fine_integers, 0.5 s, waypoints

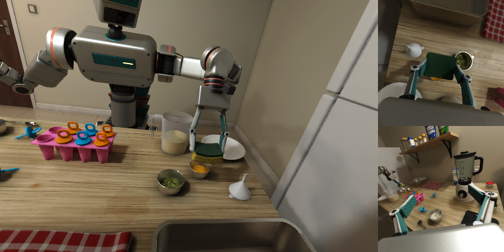R 488 -494 288, 84 54 -7, 54 -84 3, 144. L 758 421 129, 42 -1 -91, 0 -100 1, 79. Camera 1195 282 404, -89 15 -43, 9 98 15
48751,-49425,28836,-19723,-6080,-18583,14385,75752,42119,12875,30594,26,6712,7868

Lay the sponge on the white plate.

48786,-49418,28803,-19742,-6073,-18580,14400,63739,51012,12386,30859,2374,6602,7693
